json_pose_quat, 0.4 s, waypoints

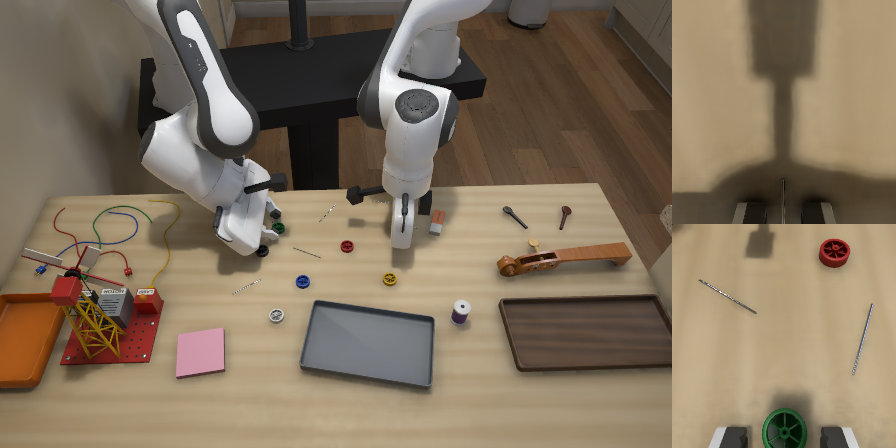R 626 -199 22, 17 66 -73, 97 -26 -1, 40. L 678 50 12, 0 0 -100, -93 36 0, 19. Camera 1274 -221 738, -64 15 -75, 23 97 -1
{"right": {"position": [0.626, -0.199, 0.022], "rotation": [0.226, -0.739, -0.565, -0.288], "gripper": 0.040}, "left": {"position": [0.678, 0.050, 0.012], "rotation": [0.001, -0.567, 0.824, 0.000], "gripper": 0.019}}

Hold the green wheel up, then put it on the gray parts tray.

{"right": {"position": [0.628, -0.194, 0.017], "rotation": [0.225, -0.739, -0.565, -0.289]}, "left": {"position": [0.678, 0.050, 0.011], "rotation": [0.001, -0.567, 0.824, -0.001]}}
